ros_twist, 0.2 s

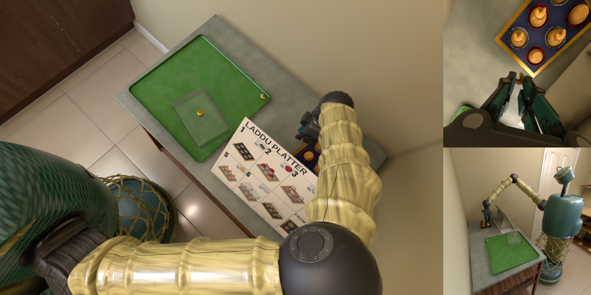R 764 -452 113, 2 0 -100, -97 -24 -2, 16. Base. Camera 327 -379 930, 25 15 -96, 63 -78 4

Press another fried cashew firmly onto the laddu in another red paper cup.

twist: {linear: {x: -0.020, y: -0.117, z: -0.002}, angular: {x: 0.02, y: -0.01, z: -0.73}}
gripper: {position: 0.010}
cmd_vel: {linear: {x: 0.000, y: 0.000}, angular: {z: 0.00}}
